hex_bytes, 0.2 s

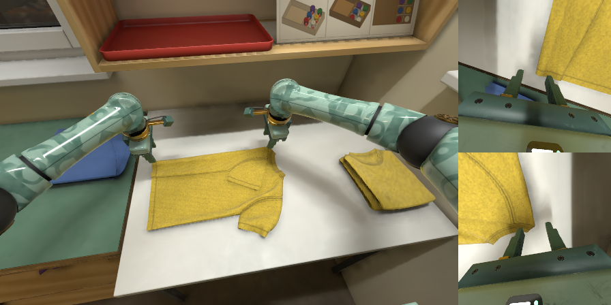R 137 486 488, -3 97 25, -14 -25 96, 44. L -253 489 428, -4 97 23, 15 24 -96, 45. Base. Head -9 49. Camera 1318, 0 75 66, 100 0 0

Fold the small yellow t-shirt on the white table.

81F78F7B881E8048019998078607BE80080080096E800800800800800
